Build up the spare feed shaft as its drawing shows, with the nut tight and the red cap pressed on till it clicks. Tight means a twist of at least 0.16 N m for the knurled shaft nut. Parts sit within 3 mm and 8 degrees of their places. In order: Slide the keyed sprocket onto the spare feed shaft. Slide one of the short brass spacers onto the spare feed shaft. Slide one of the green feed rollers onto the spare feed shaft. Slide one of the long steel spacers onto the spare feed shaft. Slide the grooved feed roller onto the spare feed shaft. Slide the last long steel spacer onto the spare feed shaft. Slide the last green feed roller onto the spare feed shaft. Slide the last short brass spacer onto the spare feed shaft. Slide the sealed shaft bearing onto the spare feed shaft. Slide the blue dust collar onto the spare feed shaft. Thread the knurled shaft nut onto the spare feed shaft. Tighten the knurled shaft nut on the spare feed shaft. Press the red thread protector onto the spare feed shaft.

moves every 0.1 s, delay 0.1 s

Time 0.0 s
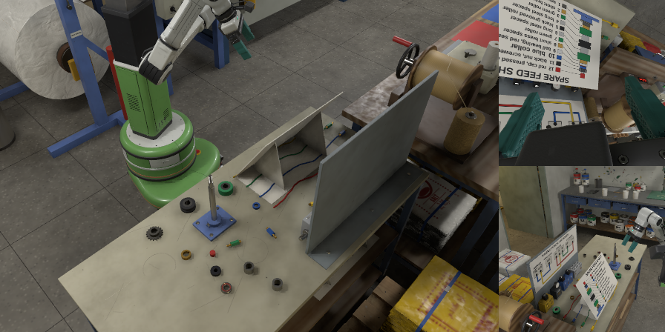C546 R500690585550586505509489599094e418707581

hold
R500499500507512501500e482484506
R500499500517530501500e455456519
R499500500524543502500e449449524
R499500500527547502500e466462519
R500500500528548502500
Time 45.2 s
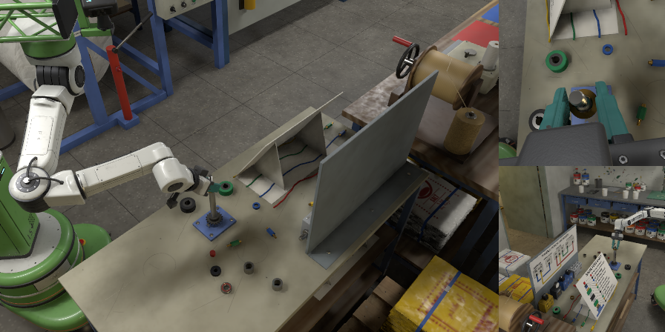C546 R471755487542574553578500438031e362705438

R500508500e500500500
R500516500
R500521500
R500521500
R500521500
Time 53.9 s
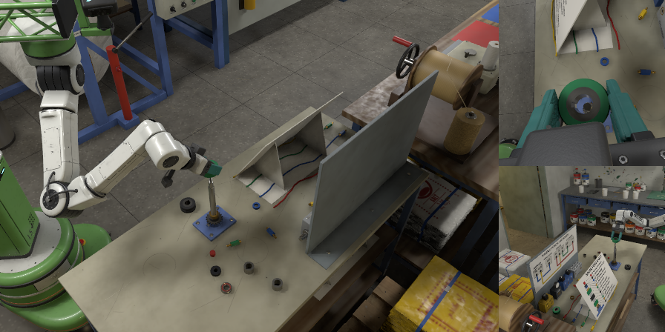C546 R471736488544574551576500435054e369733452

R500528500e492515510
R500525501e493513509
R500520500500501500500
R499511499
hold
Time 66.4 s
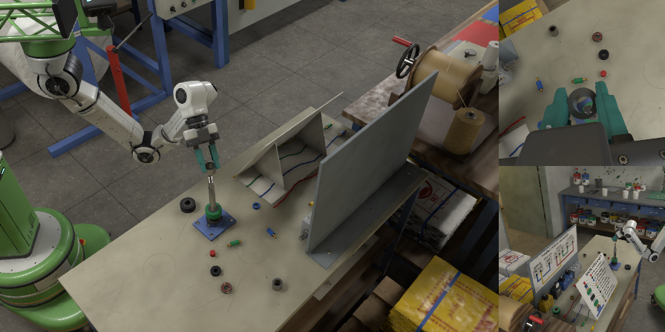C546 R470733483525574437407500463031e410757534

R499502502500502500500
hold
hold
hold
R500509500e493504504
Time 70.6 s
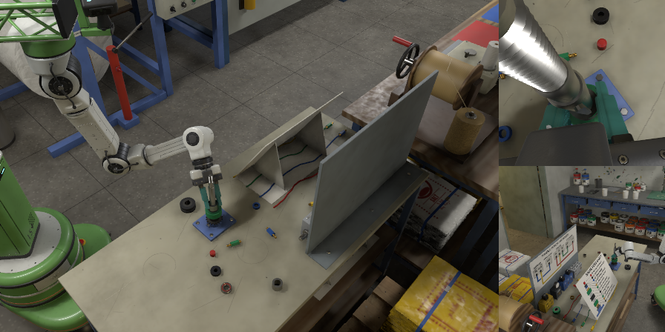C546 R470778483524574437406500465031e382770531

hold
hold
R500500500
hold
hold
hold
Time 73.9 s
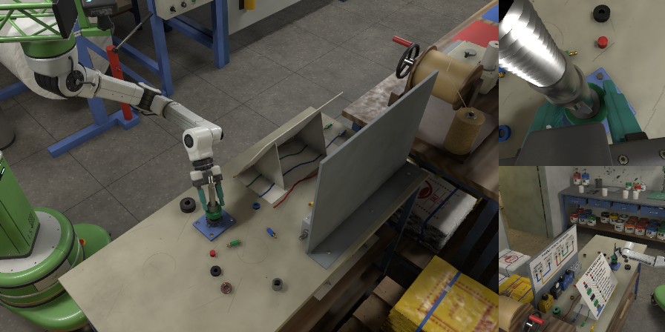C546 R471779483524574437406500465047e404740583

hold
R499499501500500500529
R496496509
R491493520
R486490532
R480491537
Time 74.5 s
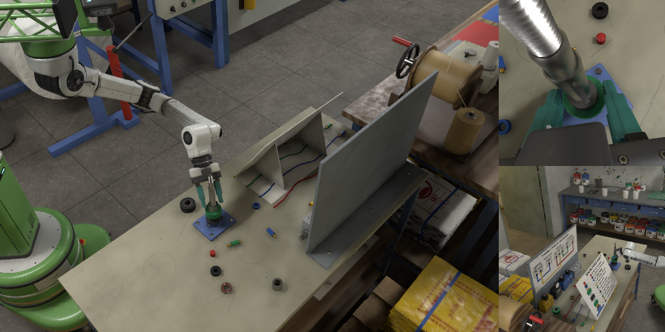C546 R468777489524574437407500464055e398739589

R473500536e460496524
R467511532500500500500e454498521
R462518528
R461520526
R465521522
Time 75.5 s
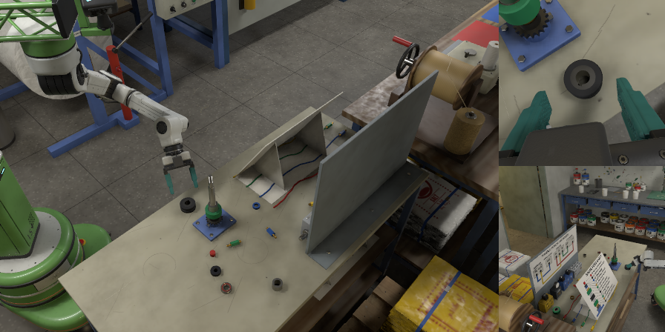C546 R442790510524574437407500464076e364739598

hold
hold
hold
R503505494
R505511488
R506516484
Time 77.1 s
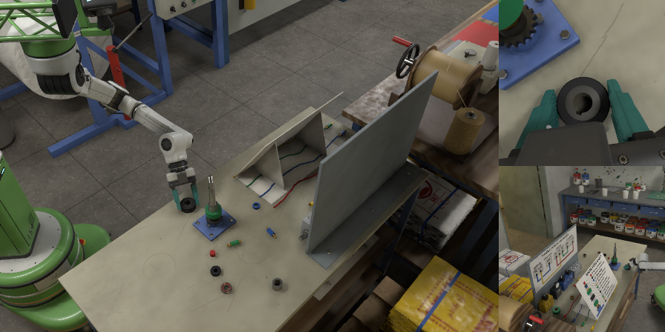C546 R445800501524574437407500465054e370746592

R500499500500499500490
R500499500500500500490
R500499500500500500490
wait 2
R501487501
R504473502500498500500
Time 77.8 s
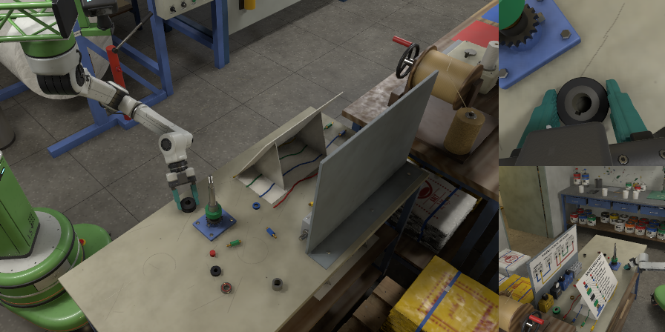C546 R446800501524574437407500464054e370745592

R510460507500495500500
R516453511500491500500
R524450516500487500500
R529452517500484499500
R532452513500483499500
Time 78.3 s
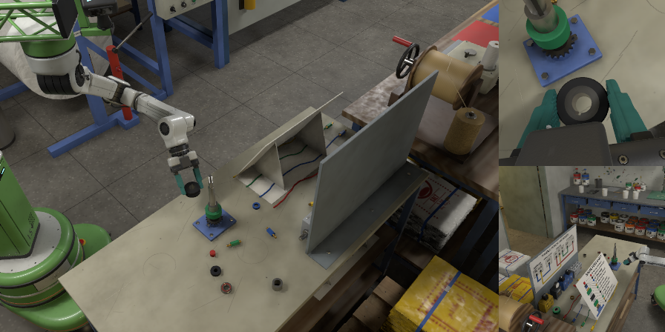C546 R454778506533574442413500450054e373741596

R532451505500482500500
R531451497500481500500
R530451490500481499500
R528452484500481499500
R525452479500481499500
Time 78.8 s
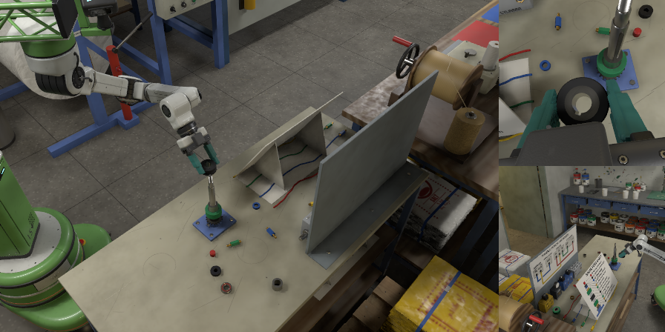C546 R470753506550574456434500425054e394738592

R518454473500481499500
R510457468500481499500
R498466464500482500500e559479463
R489476464499484500500e549483461
R488492472499488499500e530493469
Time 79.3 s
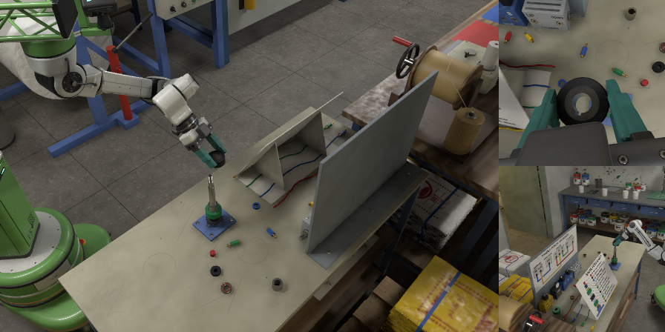C546 R475732491562574474462500408054e424728575

R492505483500493499500
R496508493500497500500
hold
hold
hold
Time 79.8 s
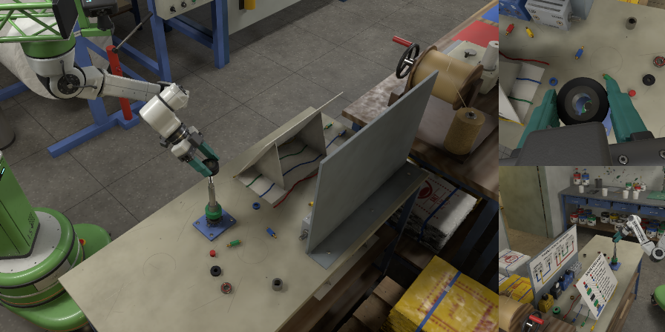C546 R472733485565574480470500404054e427729570

R499509498
R498519497
R499526498
R499528499
R500525500e486511504
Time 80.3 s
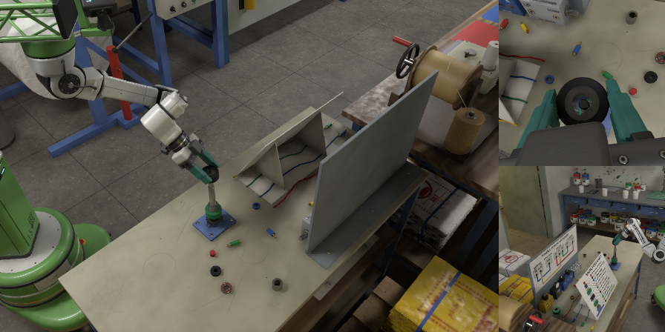C546 R472743484565574480470500404054e421735571

R499519500
R499510501
R499504500
hold
hold
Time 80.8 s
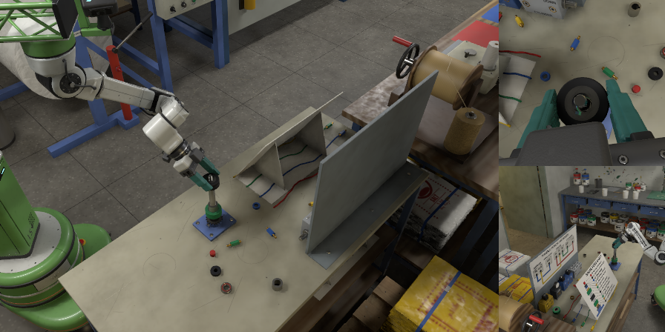C546 R472749484565574480470500404054e418737572

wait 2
R500500500
R500502500
R500504500
R500505500
R500505500
R500505500
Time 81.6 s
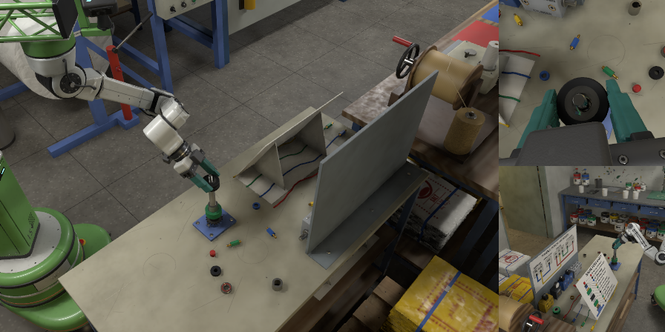C546 R472751484565574480470500404054e417738572

R499505500
R499506500
R500506500
R500504500
hold
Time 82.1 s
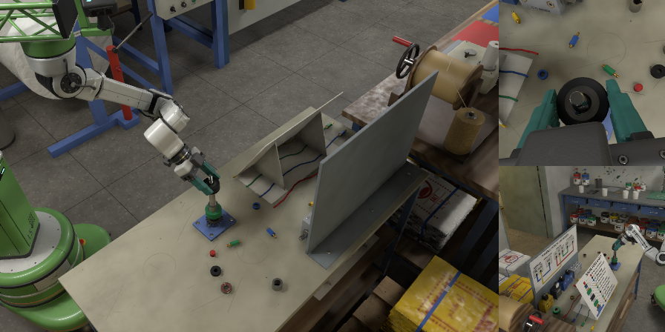C546 R472754484565574480470500404054e415740572

hold
R499500500
R499506500
R500513500
R500518500
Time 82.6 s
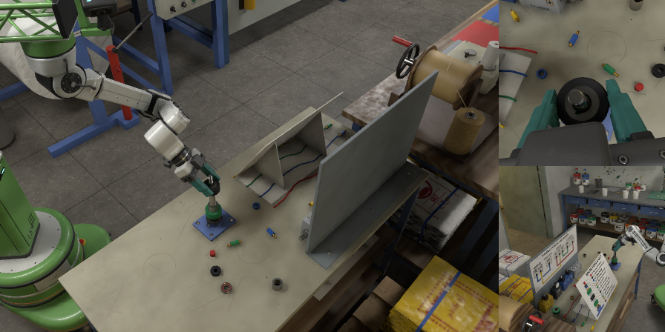C546 R472757484565574480470500404054e413741572

R500518500e493504502
R500518500
R499518500
R500518500
R500517500
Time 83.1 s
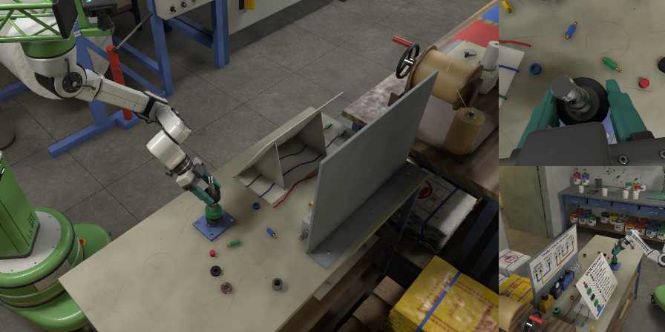C546 R472767484565574480470500404054e409744573

R500516500
R499514500500500500516
R499509500
hold
R500500500
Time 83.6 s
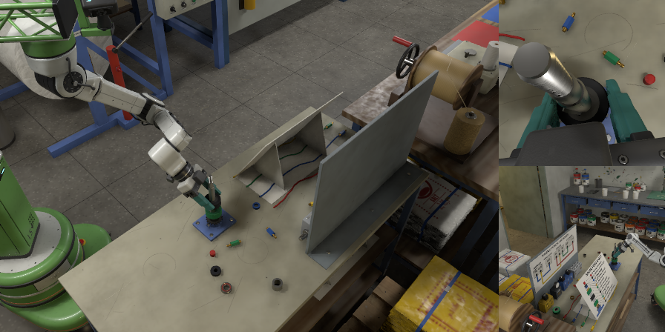C546 R472773484565573480470500404063e406746573

hold
hold
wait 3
Re509491504
Re521477509
R500500500e528467512
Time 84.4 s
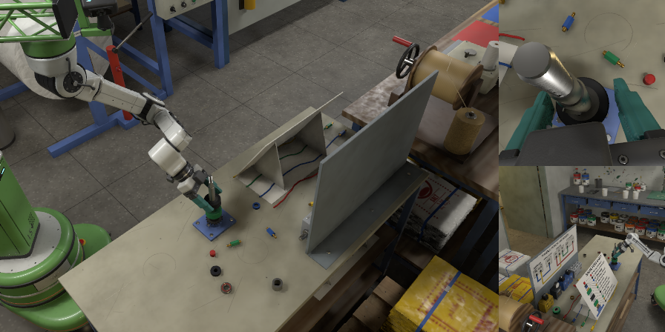C546 R472773484565574480471500404070e410742575

Re530463510
Re530461507
Re530460504
Re529459501
Re528459498
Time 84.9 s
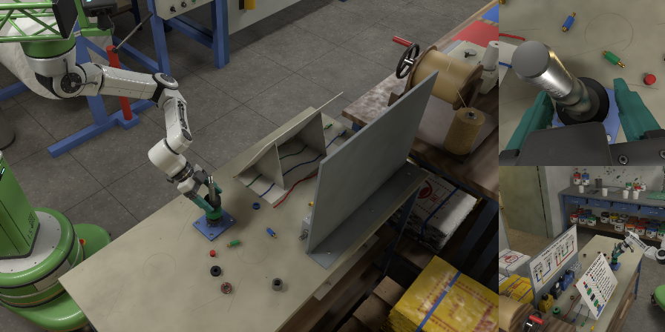C546 R472773484565573480471500404070e425722579

Re526459495
Re525459491
Re524458488
Re522459486
Re520460483
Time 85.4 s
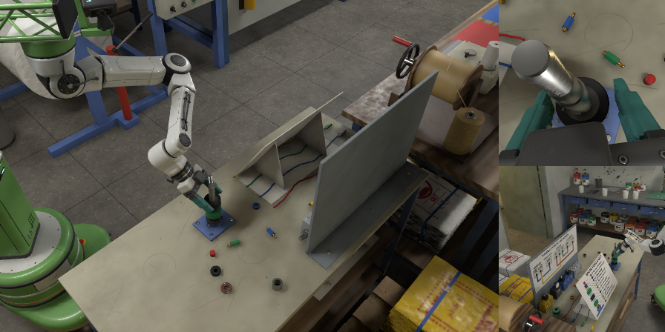C546 R472773484565573480471500404070e438701574

Re519460480
Re517462478
Re515463475
R500499500
hold
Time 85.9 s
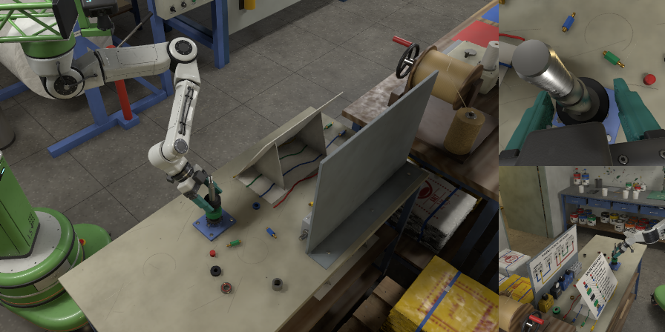C546 R472773484565573480470500404070e446683564

hold
R489495502e500496501
R478491502e500496500
R470487492e503501490
R470487478500499500483e508508476
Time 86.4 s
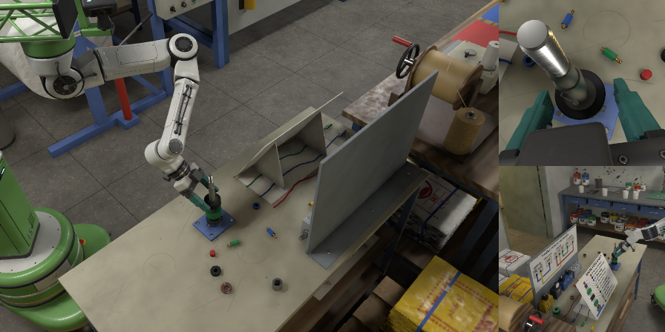C546 R466770485565574480471500404070e446682563

R481490462e512512461
R495495452500498499500e514514452
R508498448e511513450
R514499448e508509454
R521499451500499500500e505506459
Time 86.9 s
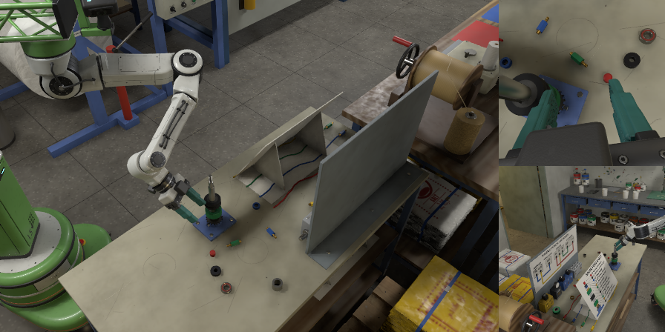C546 R462767463566573481473500404053e452688541

R525499453e503504462
R531501458500499500500e501505467
R536504462500499499500e500506471
R540509468e498509473
R542514472499499499500e497512476
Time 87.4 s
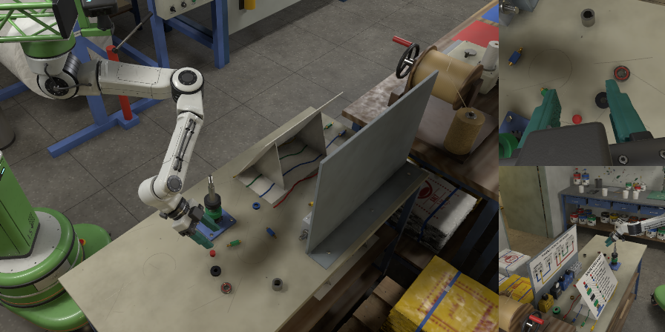C546 R477768441566573483475501403053e453691523

R544519478e496515478
R545523482e495517480
R545525486500499500500e494518479
R544527488e492520477
R540527490e491520476
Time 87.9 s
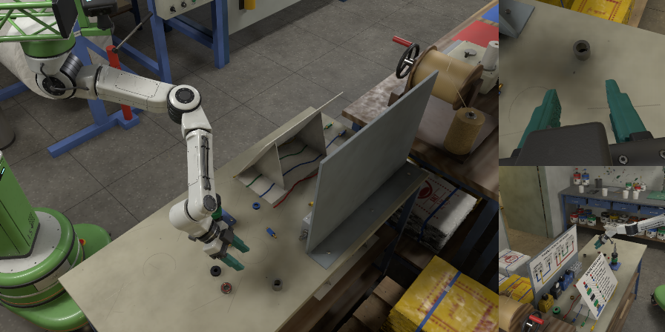C546 R500779430567573485477500403053e450700511

R536525492499500499500e490519476
R527520494
R519515496
R510508499
R504503500
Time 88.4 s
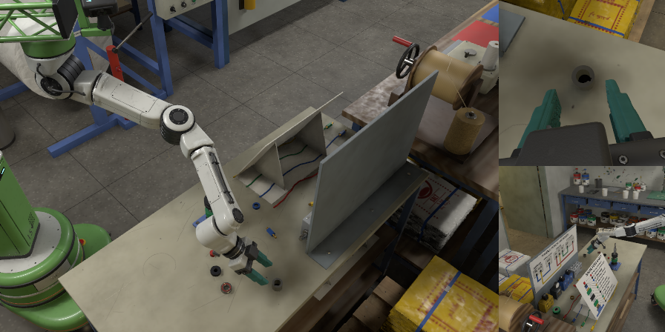C546 R515790427567573485478500403053e445707502

R500500500
hold
hold
R506506499
R511512496
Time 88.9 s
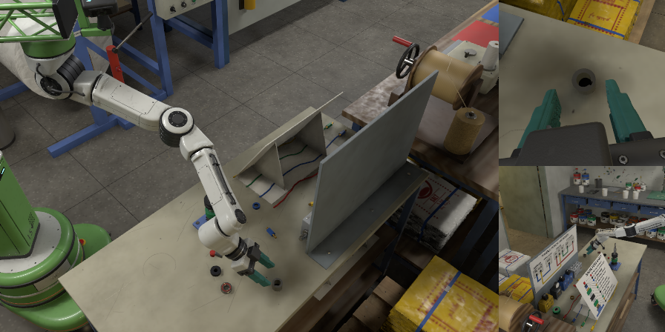C546 R516791426567572484477500403053e445708501

R515517495
R516516495
R514515496
R510511497500500500460
R505506499500500500460
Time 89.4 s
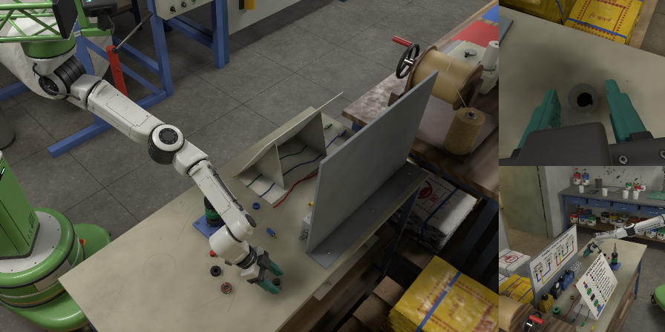C546 R523799424567573484477500403053e437715487

R502503500500500500460
hold
R500500500500500499460
R500499500500500499464
hold
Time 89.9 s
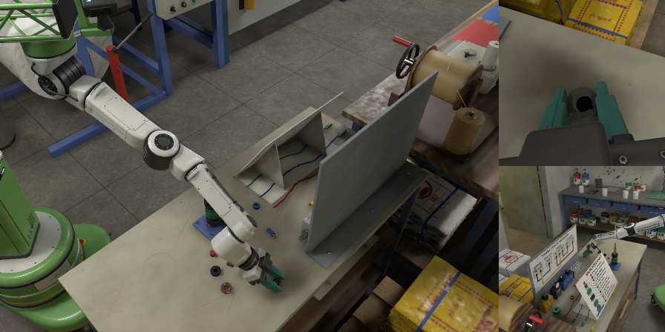C546 R524800424568572484477500403031e435716486

hold
hold
hold
R500487501500501500500
R500474504500503500500
R500465514500507500500e532472549
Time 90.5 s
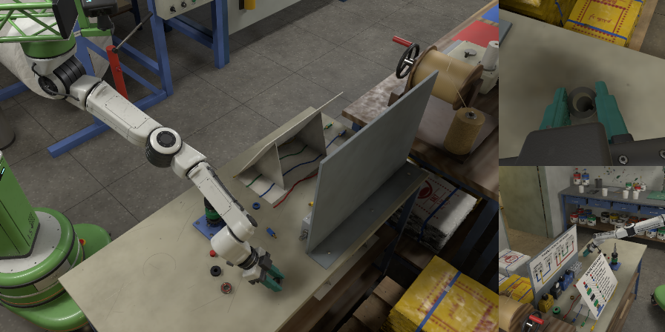C546 R524795425567572483476500403031e440712492

R498464522500511501500e531469558
R497465532500514501500e527471565
R495468536500517501500
R494472537500519500500
R493473537500519500500
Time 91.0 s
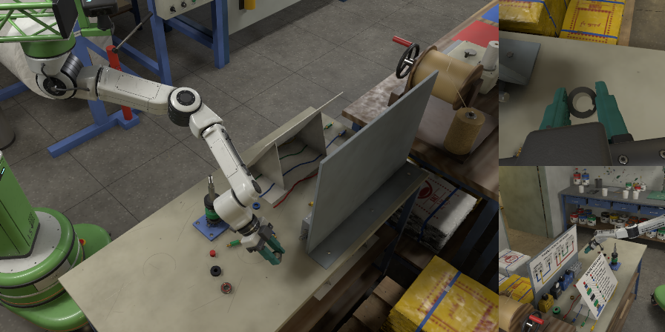C546 R522778440561572467452500412031e451699525

R491474536500519501500e502478556
R489473535500520501500e498477554
R486473533500520500500e494482552
R483473532500519500500
R479472530500519500500
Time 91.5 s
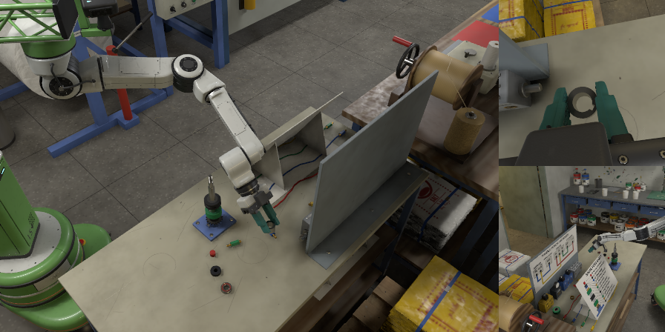C546 R515765457546573449426500433031e450689552

R477471529499520500500
R473471527499520500500
R471471525499520500500
R468472522500520500500
R467472520500520500500e481504530
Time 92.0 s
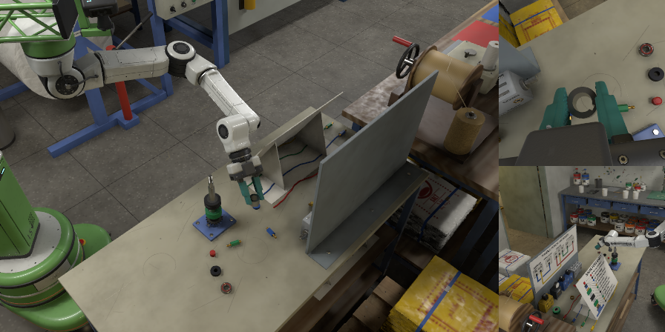C546 R501751471527573437408501462031e439693575

R464473518499519501500e483500526
R462473516499519501500
R460474515500520500500
R459475513500520500500
R461479512500519500500e488498515
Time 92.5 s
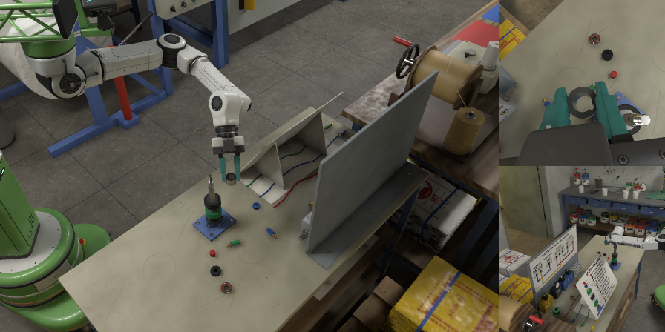C546 R482738479504573431400501495031e431693586

R464484511499517501500e490498512
R472493509499513501500
R480502506500509500500
R489505502500505500500
R496502501
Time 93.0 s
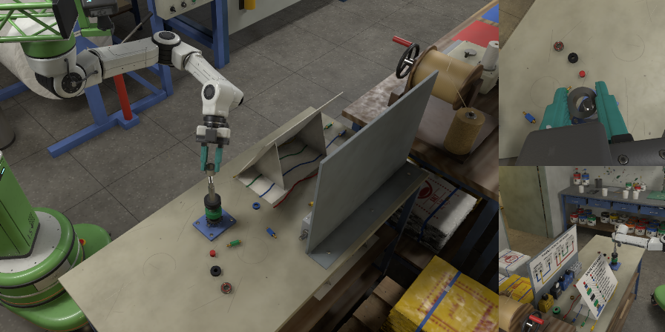C546 R469735483490572432401500515031e427694591

hold
hold
hold
R500508499
R501517499500501500500
R501523499
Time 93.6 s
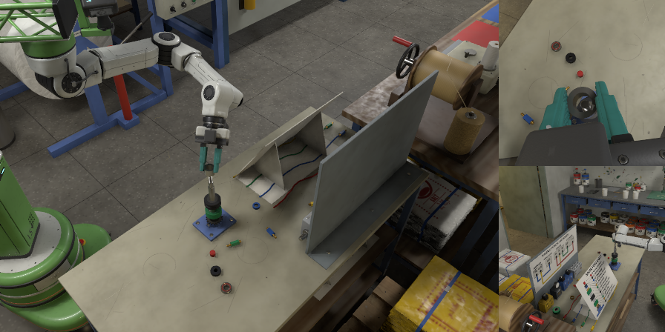C546 R469738483489572432401500515031e427697590

R500523499e499510498
R499521500e498509499
R500516500
R500509500
hold
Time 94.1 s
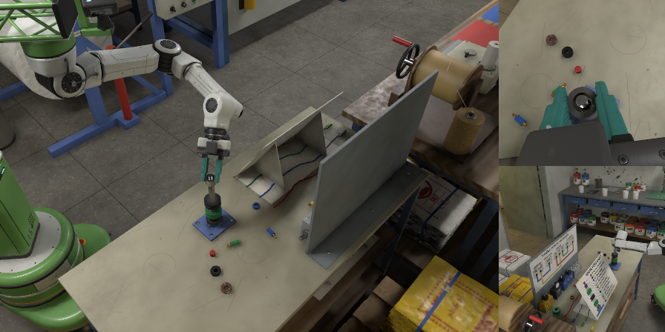C546 R469748483489572432401500516031e426702589

hold
hold
R500500500
R499501500500499500500
R499502500
R500504500
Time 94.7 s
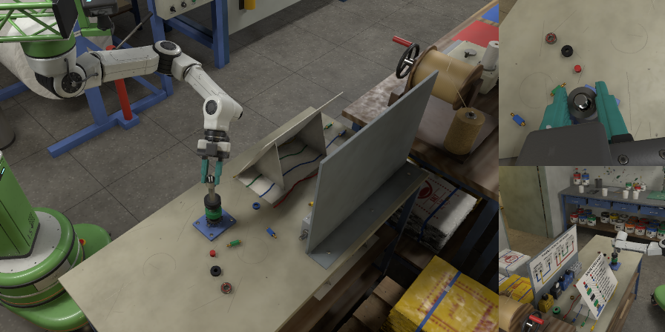C546 R469749483489572432401500515031e426702589

R500505500
R500506500
R499505500
R500505500
R500505500
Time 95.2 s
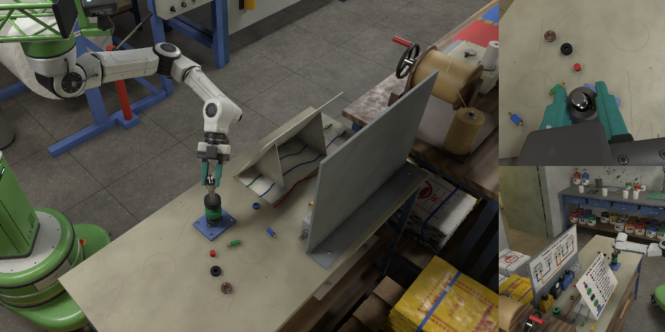C546 R469752483490572432401500515031e426704589

R500506500
R499505500
hold
R500501500
hold
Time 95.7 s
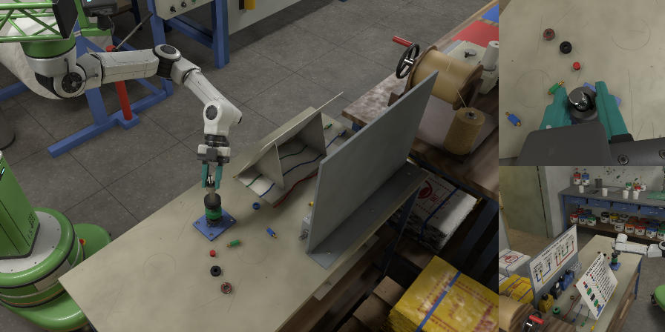C546 R469754483490572432401500515031e425706589

hold
R500507500
R500515500e499506498
R499520500e498509498
R499519500e498509498
